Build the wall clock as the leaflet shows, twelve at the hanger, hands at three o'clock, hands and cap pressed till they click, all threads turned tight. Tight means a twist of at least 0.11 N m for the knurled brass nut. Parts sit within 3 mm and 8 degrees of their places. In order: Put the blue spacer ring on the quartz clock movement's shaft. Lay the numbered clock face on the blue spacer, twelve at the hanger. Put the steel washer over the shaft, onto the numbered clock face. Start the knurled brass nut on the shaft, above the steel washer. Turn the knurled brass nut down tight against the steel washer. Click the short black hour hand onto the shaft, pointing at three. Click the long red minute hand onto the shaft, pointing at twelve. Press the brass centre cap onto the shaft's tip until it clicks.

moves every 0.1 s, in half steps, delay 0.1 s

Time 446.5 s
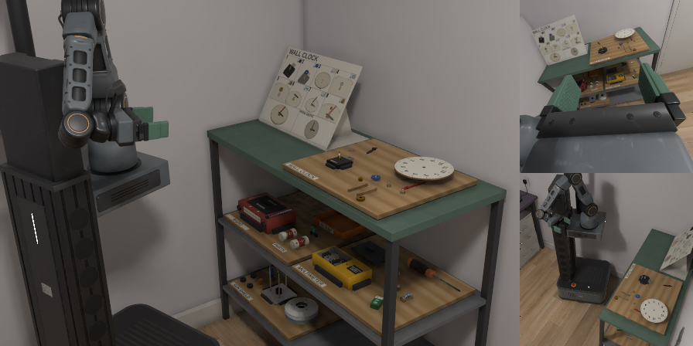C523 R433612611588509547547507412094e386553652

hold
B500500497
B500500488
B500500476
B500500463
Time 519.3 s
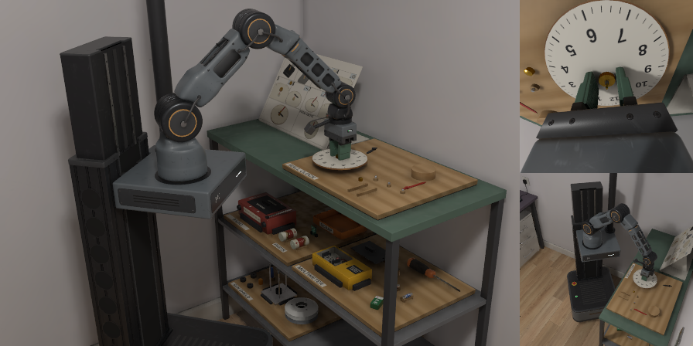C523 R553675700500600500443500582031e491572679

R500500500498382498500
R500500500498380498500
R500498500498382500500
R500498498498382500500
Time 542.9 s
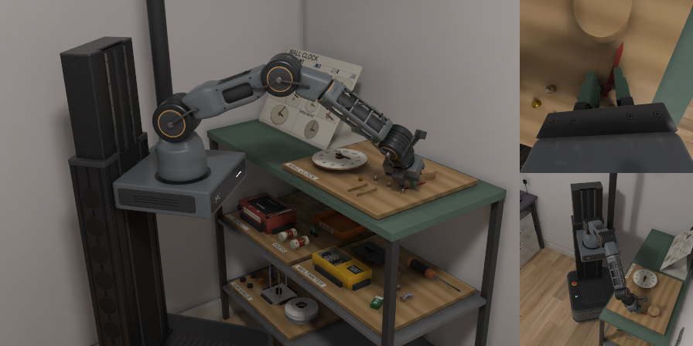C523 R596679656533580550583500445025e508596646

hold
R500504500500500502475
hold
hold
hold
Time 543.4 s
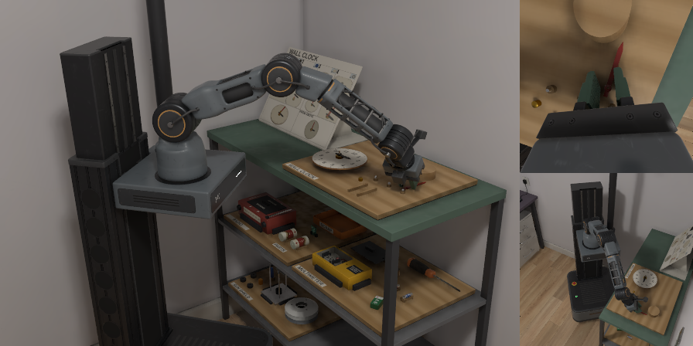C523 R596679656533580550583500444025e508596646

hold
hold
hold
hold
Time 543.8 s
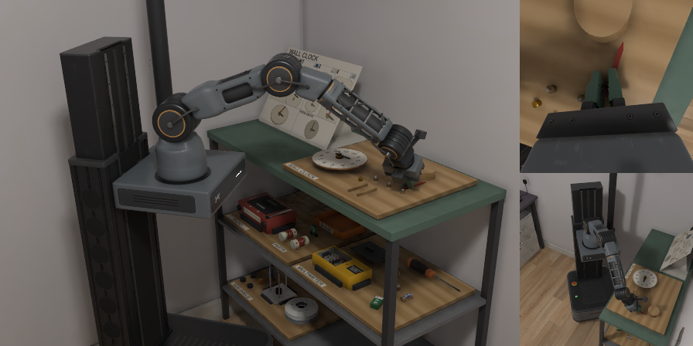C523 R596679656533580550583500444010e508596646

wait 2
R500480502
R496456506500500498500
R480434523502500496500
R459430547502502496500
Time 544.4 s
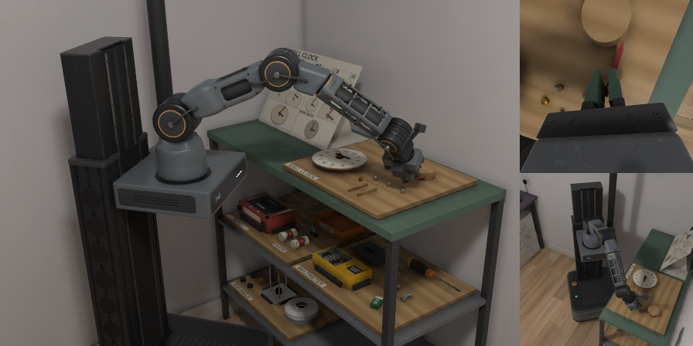C523 R595673657534580550583499444010e507593647

R437446573502502498500
R420472588504502502500
R414488594
R412496596
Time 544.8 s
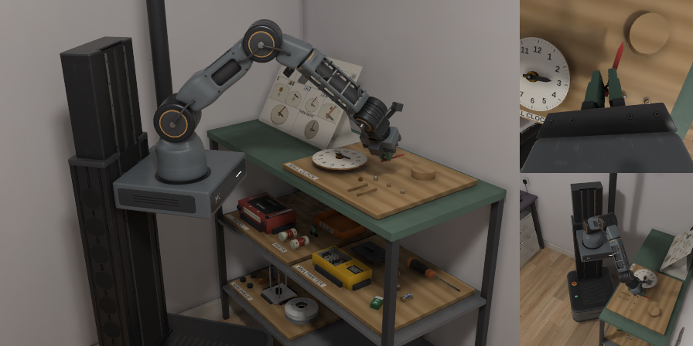C523 R581663674536578551582500443010e497575654

R414500596498498502500
R418504592498496502500
R425506579498494502500
R438508566496492502500
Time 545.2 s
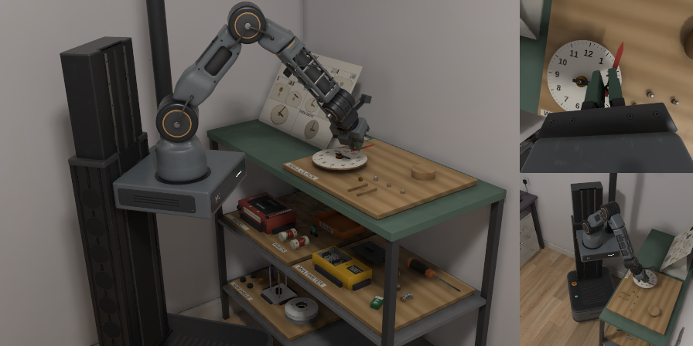C523 R563663695535579551583500444010e486565664

R457512547
R474514528500496502500
R489510511
hold
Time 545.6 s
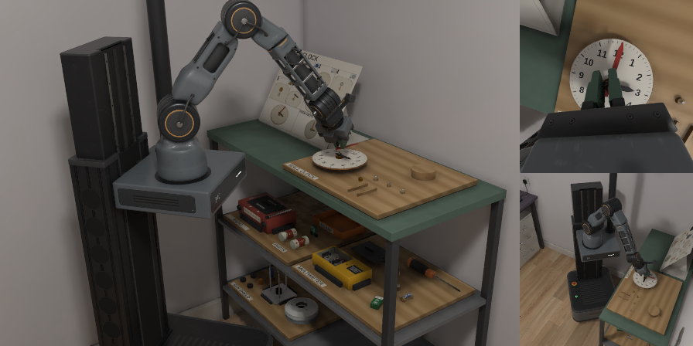C523 R554666704532580551585500447010e483563669

R500500500
R500500500
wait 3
R502504500
R504510500
R502512500
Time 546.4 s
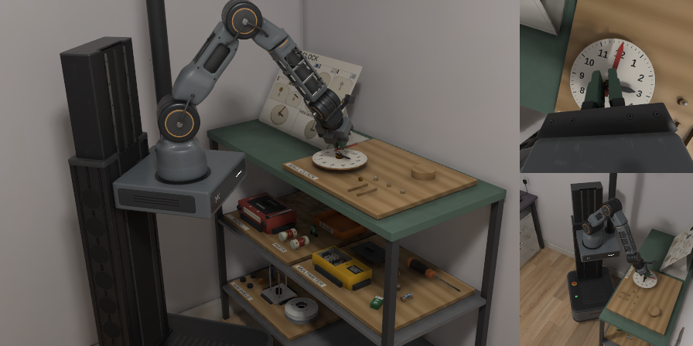C523 R554667704531580551585500447010e483563669

R500508500
R500506500
hold
hold
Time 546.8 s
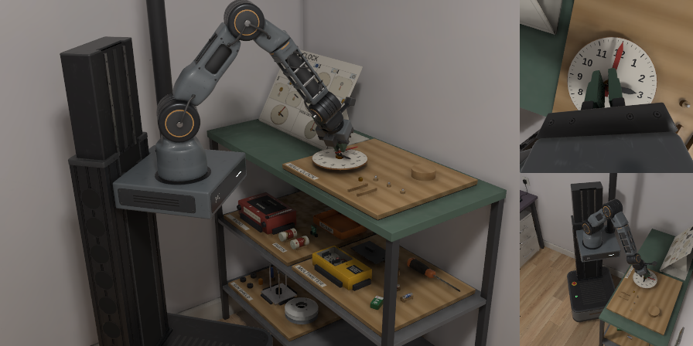C523 R555668704532580551585500447010e485564669

R500504500
R500506500
R500508500
R500508500
R500510500
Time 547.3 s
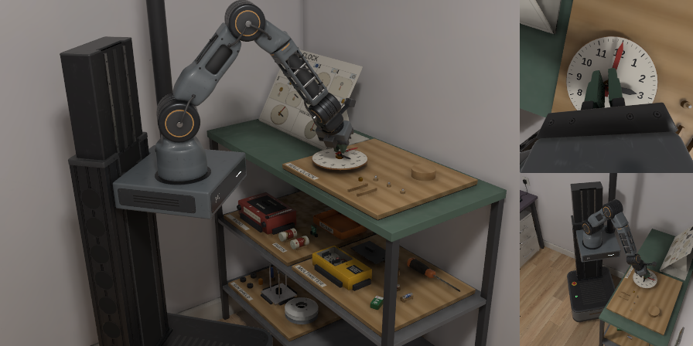C523 R555669704532580551585500447010e485565669

R500514500
hold
hold
R500506500
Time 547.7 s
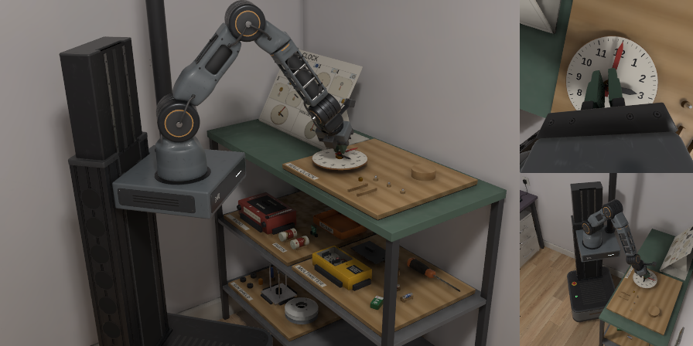C523 R555669704532580551585500447010e486565669

R500502500498500502514
hold
hold
hold
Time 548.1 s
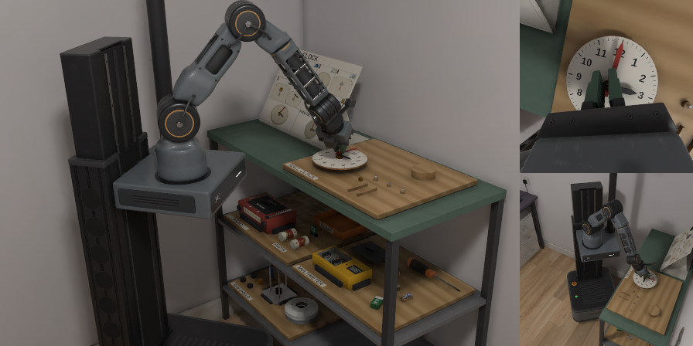C523 R555669704531580551585500447010e485565669

hold
R500498500
hold
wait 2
R500482500500500498500
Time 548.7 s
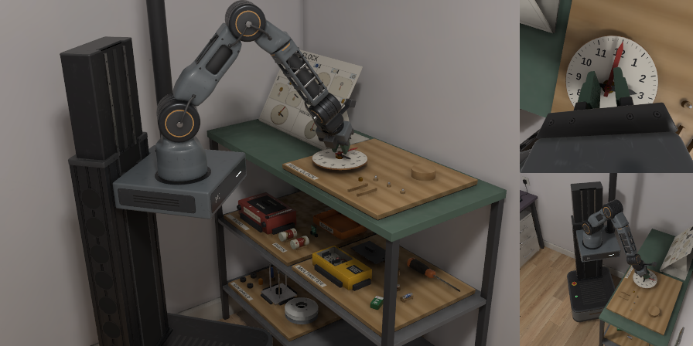C523 R555670704531580551585500447024e485565670

R502468496500502496500
R509472479500510496500
R519488457500520498500
R529500432500530500500
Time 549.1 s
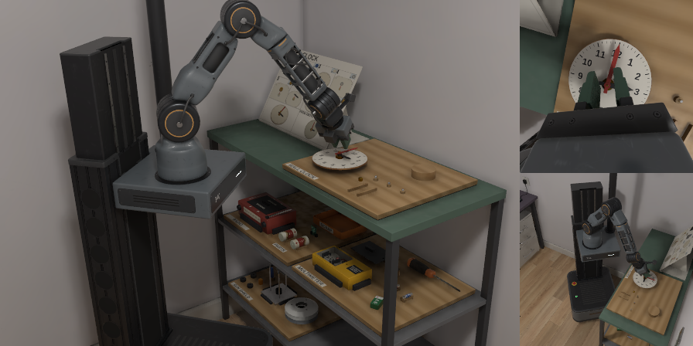C523 R555665702534580549583498445024e482562668

R536510413498540502500
R537518403498544504500
R538524405498542502500
R530528420498536502500
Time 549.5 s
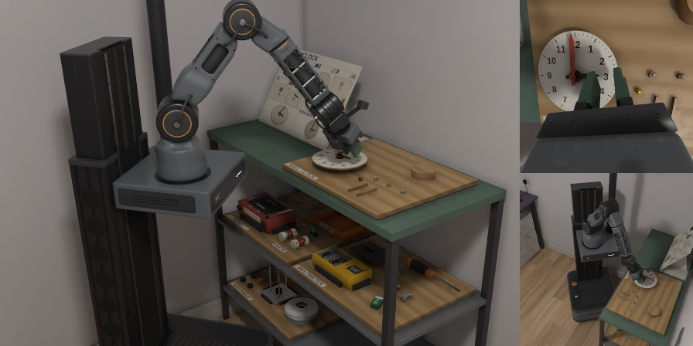C523 R562666685545581538565499424024e484563663

R522530442498526504500
R514530465498516504500
R507524481498508502500
R502512494
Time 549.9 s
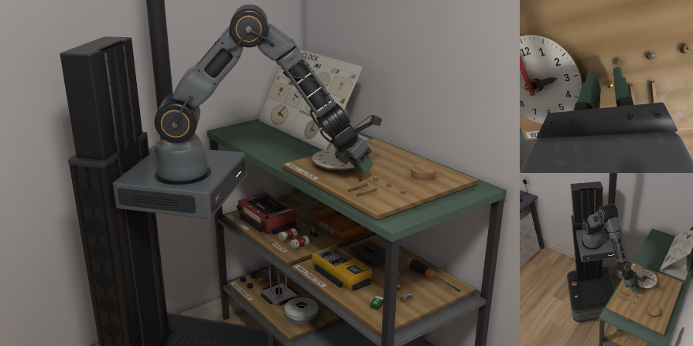C523 R568673671550582527548500412024e489567659

R500504498
hold
hold
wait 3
R498510504500500502500
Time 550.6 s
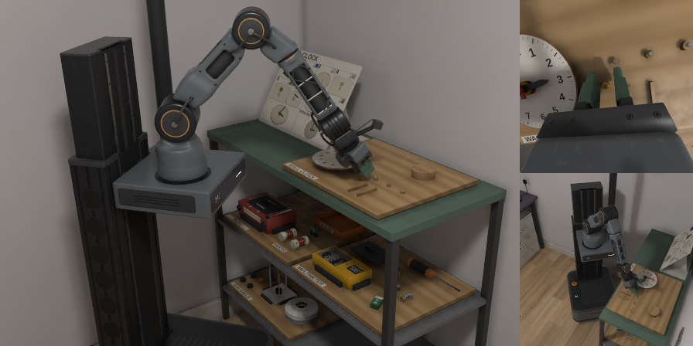C523 R568675670550583526547500412024e490568659

R497518508
R496520506
R498516502
hold
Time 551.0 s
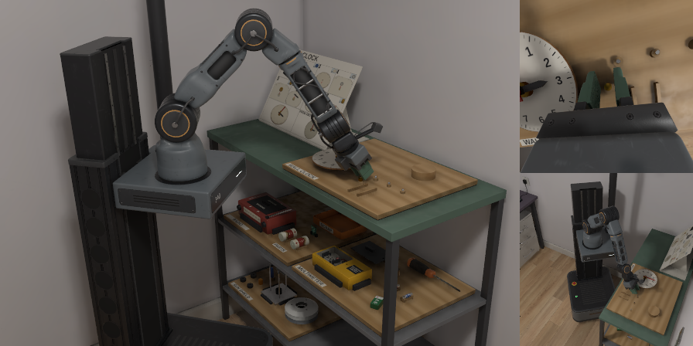C523 R567678671549583526547500412024e491569660

R500502502
hold
R500500500500500500476
hold
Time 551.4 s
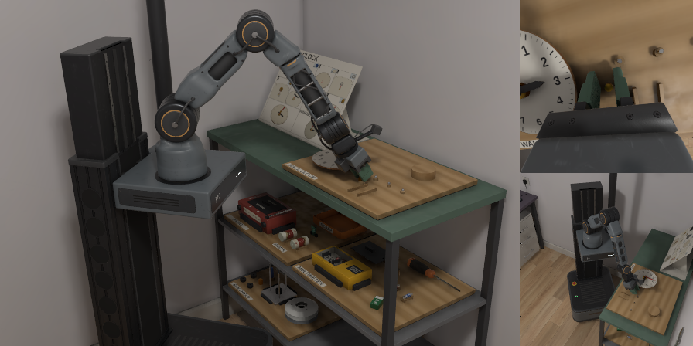C523 R567679671549583526547500412024e492570660

hold
hold
hold
hold
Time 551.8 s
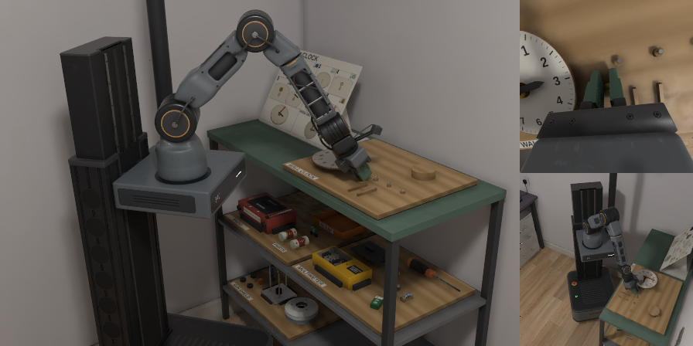C523 R567679671549583526547500412012e492570660

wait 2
R498480506
R495458516500498498500
R485438539502486496500
R476430564502474494500
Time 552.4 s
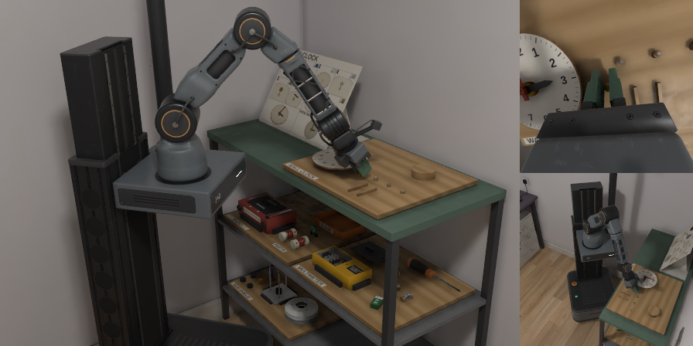C523 R567674673550583526547500412012e489567661

R466446589500464496500
R461472601500458500500
R462492595500460504500
R467504578500468506500
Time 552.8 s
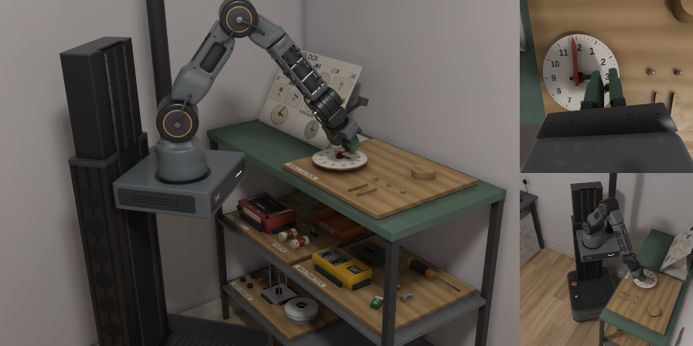C523 R560663691544581538568498427012e481561666

R478512554500480504500
R488516531500492502500
R495512512
R498504504500498500500
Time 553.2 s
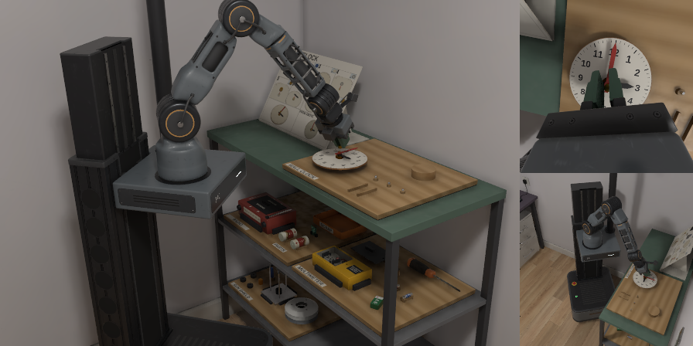C523 R555665703535583544579500438012e481562670

hold
hold
hold
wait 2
R502508498
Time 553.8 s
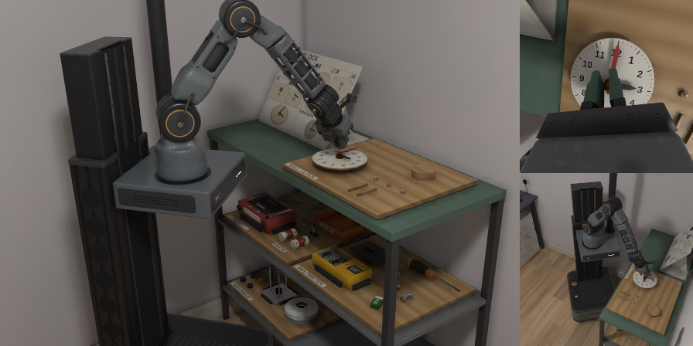C523 R555666704534583545579500439012e482562670

R502516496
R502512498
R500506498
hold
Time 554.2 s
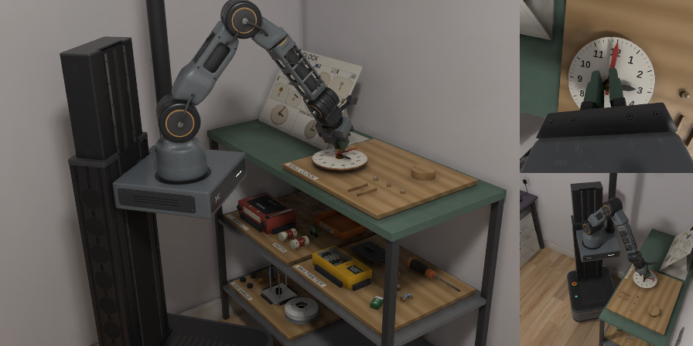C523 R555667704534583545579500439012e483563670

hold
R500502500
R500500500
hold
hold
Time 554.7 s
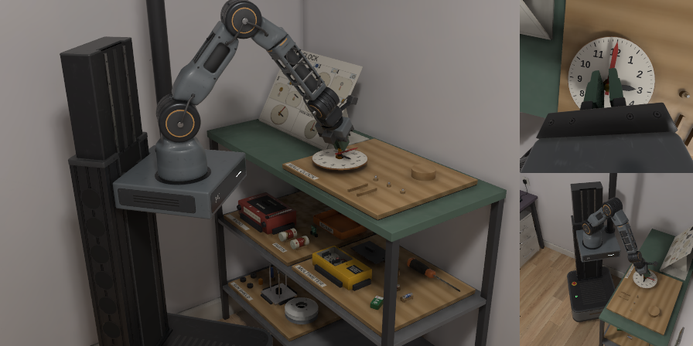C523 R555667704534583545579500439012e483563670

R500502500
R500506500
hold
hold
hold
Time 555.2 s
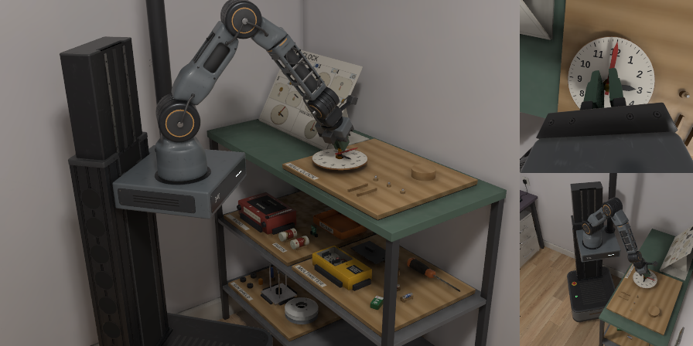C523 R555667704534583545579500439012e483563670

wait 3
R500508498
R498506498
R498506500
R498506502
hold
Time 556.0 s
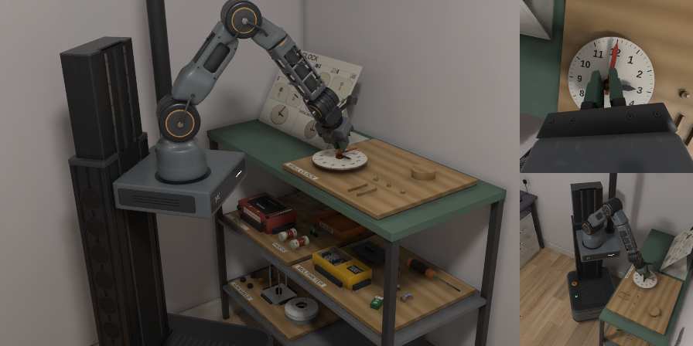C523 R555667704535582545579500439012e483563670

R500506502
R502506502
hold
hold
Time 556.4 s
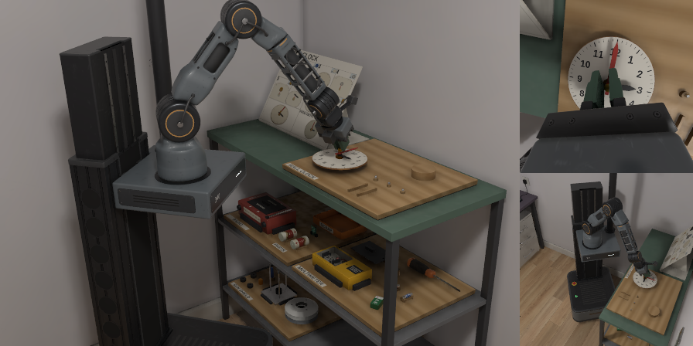C523 R555667704534583545579500439012e483563670

R504506500
R504506498
R502506498
R500506496
hold
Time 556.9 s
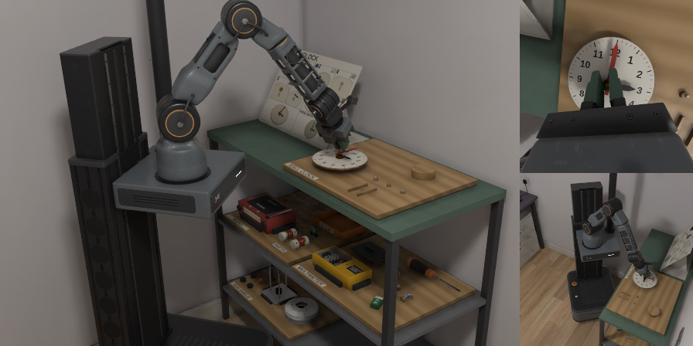C523 R555667704534583545579500439012e483563670

R498506498
R496506498
R494506498
R494506500
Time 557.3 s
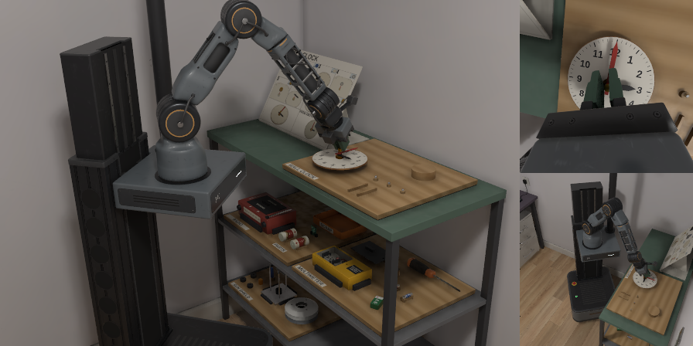C523 R555667703535582545579500439012e483563670

R494506502
R496508504
hold
hold
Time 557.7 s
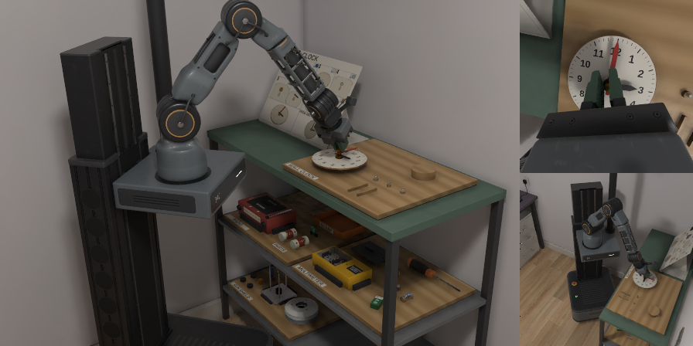C523 R555668704534583545579500439012e483563670

R500504500
R500506500
R500508500
hold
R500510500
hold
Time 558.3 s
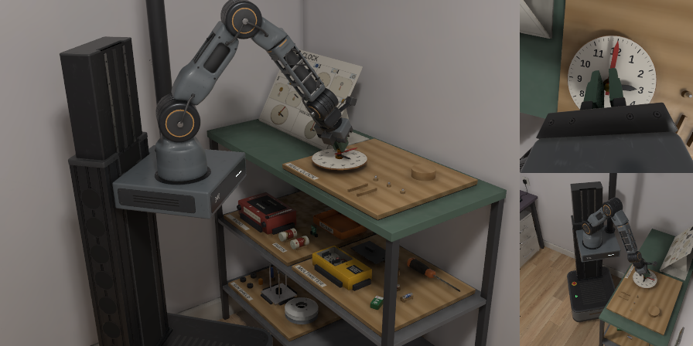C523 R555668704535582545579500439012e483563670

R500508500
hold
hold
R500506500
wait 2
R500506498
hold
R498506500
R496506502
R498506502498500500500
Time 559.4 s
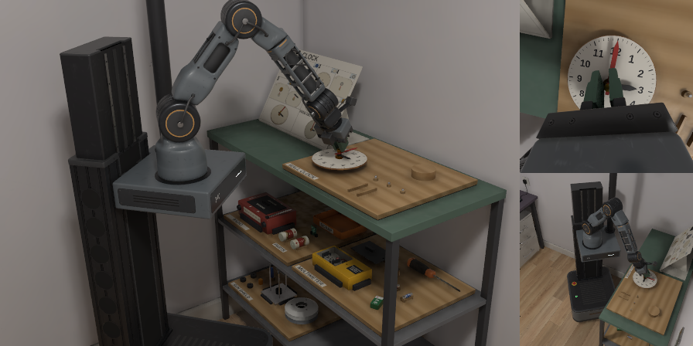C523 R555668704535582545579500439012e483563670

R500506502
R500506504
R502506504
hold
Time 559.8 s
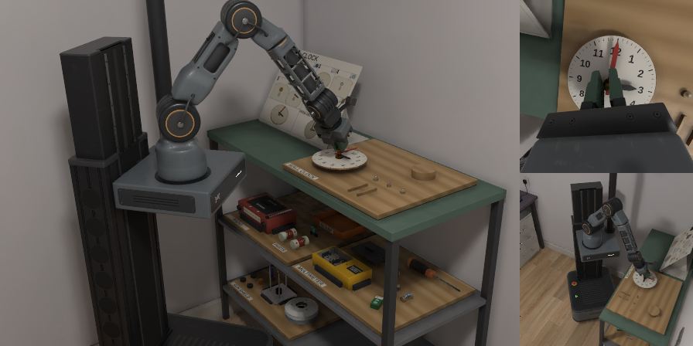C523 R555668704535583544579499439012e483563671

R504506502
R504506500
hold
R504504498
R504504496
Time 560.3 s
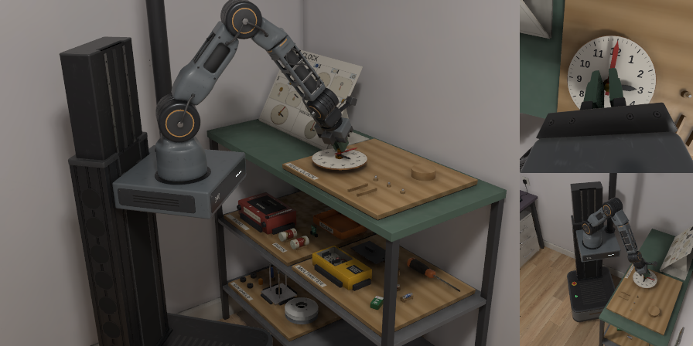C523 R555668704534583544579499439012e483563671

R502506496
R500506496
R498504496
R496506496
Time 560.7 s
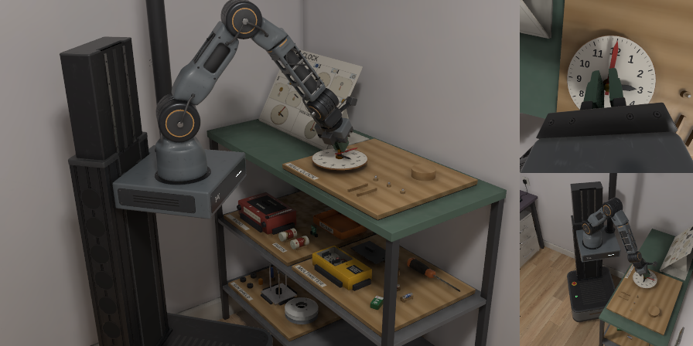C523 R555668703535583545579499439012e483563670

R494506498
R494506498
R494506498
R492506501
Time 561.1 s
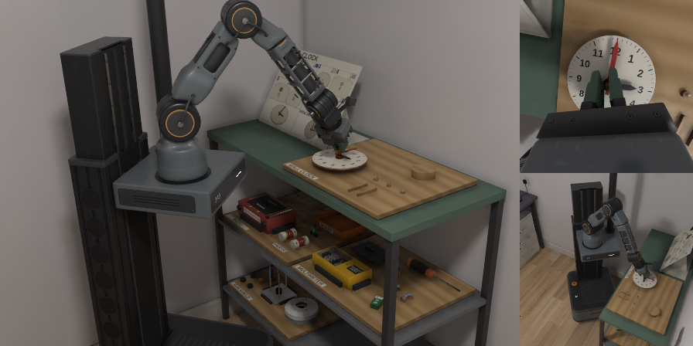C523 R555668703535582544579499439012e483563670

R492506503
R492508505500500502500
hold
R494506504
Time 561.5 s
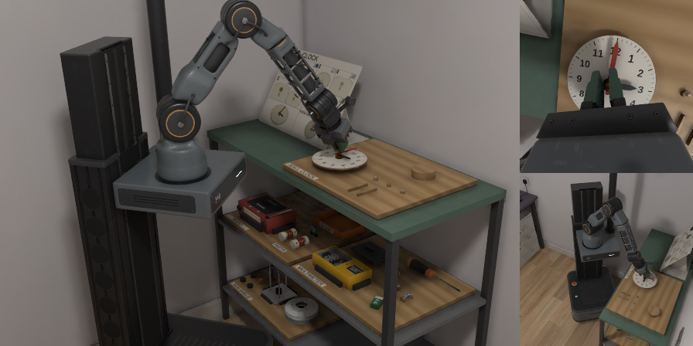C523 R555668704536582544579498439012e483563671

R494506506
R496508506
R498508506
R498506506
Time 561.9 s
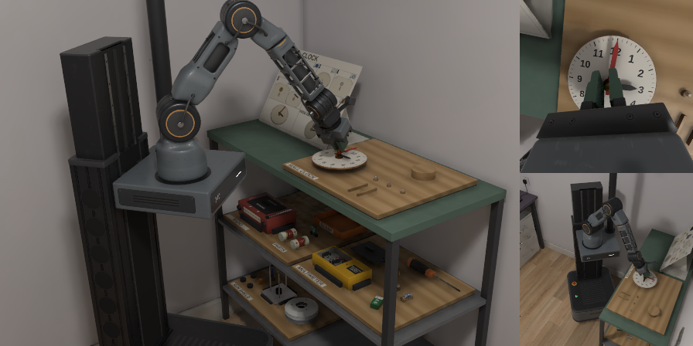C523 R554668704536583544579498439012e483563671

R500506506
R504506504
hold
R502506504
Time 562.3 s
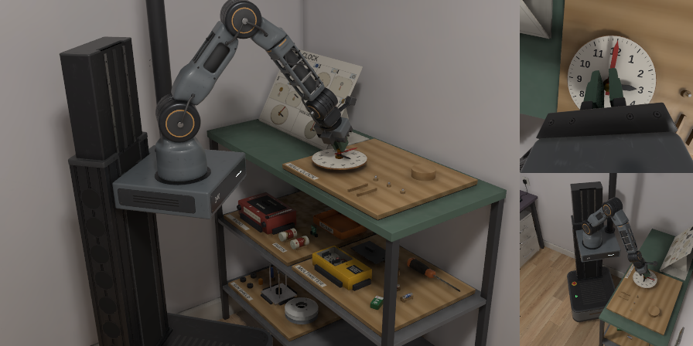C523 R555668704535583544579499439012e483563671

R502506502
R504506500
R502506498
R500504498
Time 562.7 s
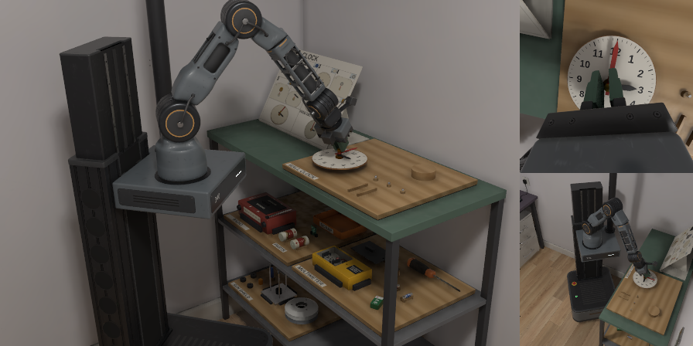C523 R555668704535583544579499439012e483563671

R500506496
R498506496
R496506494
R496506496
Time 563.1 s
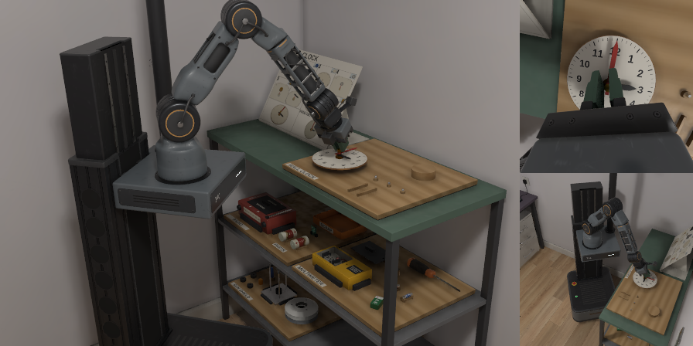C523 R555668703535582545579499439012e483563670

R496506498
R494506500
R496506502
hold
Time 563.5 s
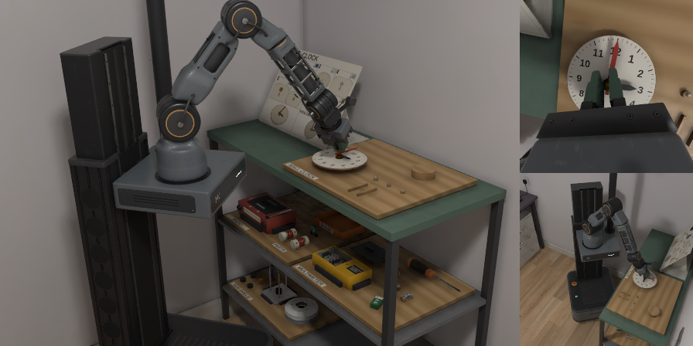C523 R555668703535582544579499439012e483563670

hold
R496508502
R498506502500502502500
R498506502500504502500
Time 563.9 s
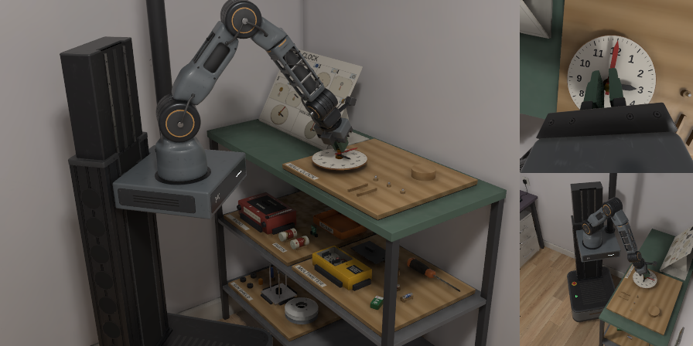C523 R555668703536582544579499439012e483563670

hold
R496506504500496502500
R498506504500492502500
R498508502
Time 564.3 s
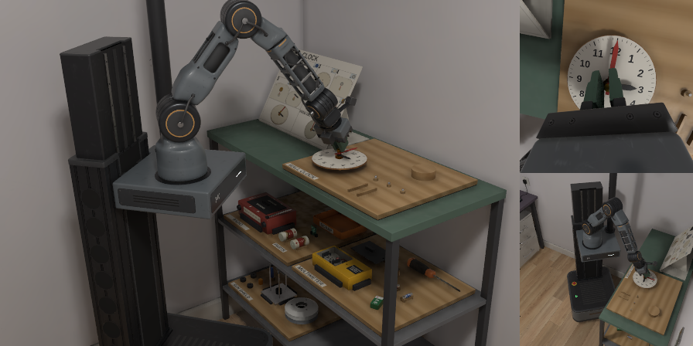C523 R554668704535583544579499439012e483563671

R498506500500502500500
R500506500500506500500
R500506500500506502500
R500506500500500502500
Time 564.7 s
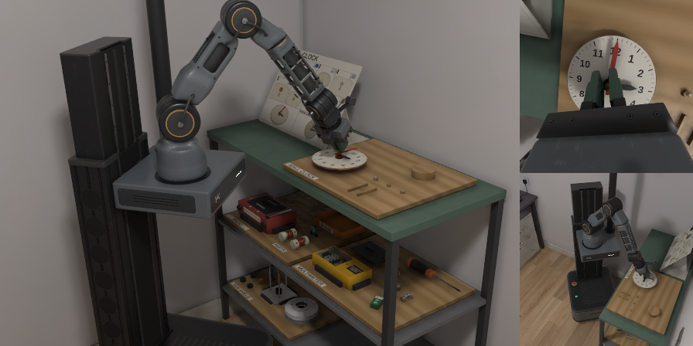C523 R555668704536583544578499438012e483563671

R498506502500494500500
R498506500500494500500
R498506500500500502500
R500506500500506502500
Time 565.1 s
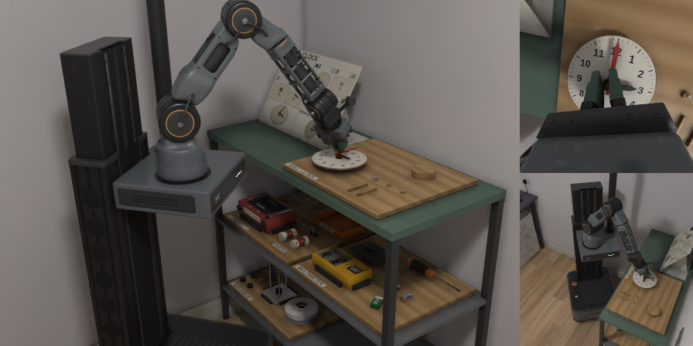C523 R554668704535583545580499440012e483563670

R500506502500506500500
R500506502500500500500
R498506502500494502500
R500506502500494502500
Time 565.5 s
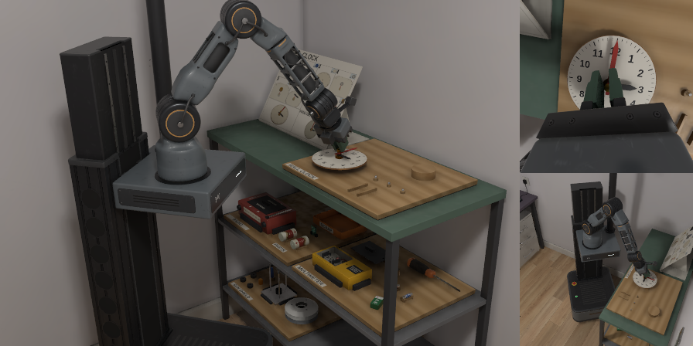C523 R555668704535583544579499439012e483563671

R502506502
R502506502500504500500
R502506500500508500500
R504506500500504500500
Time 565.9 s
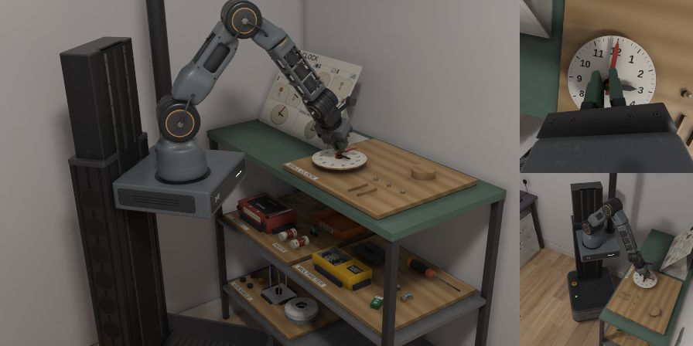C523 R555668704535583544579499438012e483563671

R504506500500496500500
R502506500500492500500
R500506498500496500500
R502506496500504500500
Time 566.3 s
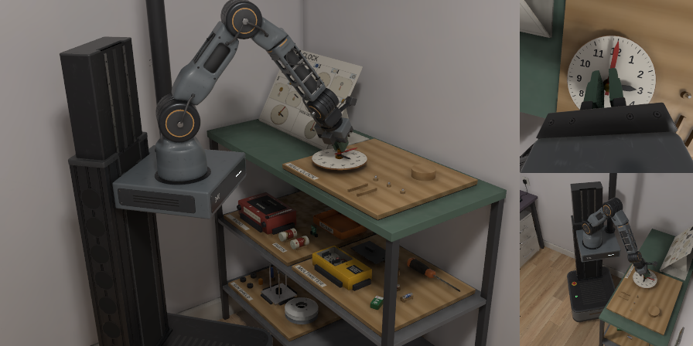C523 R555668704534583545580499440012e483563670

R502504498500508500500
R500506498
R496506498500498500500
R496506500500492500500
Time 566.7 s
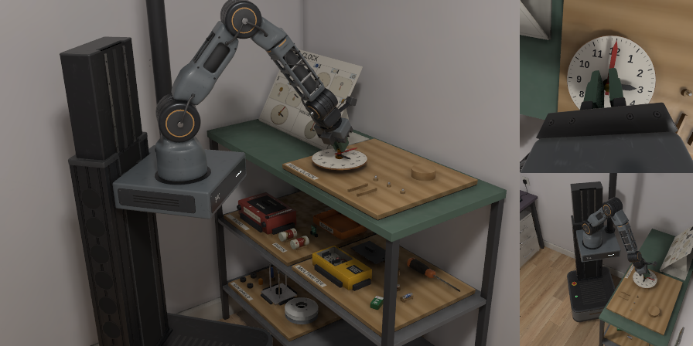C523 R555668703536582544578499438012e483563671

hold
R498506502498502502500
R498506502498506502500
R498506504500506500500
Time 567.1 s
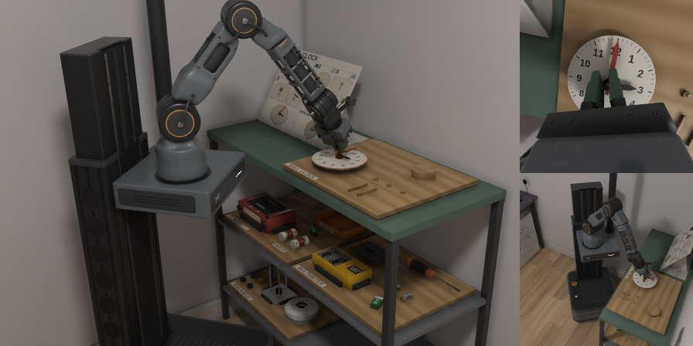C523 R555668704535583544579499439012e483563670

R498506504502500500500
R500506504500494502500
R500506504500494502500
R502506504
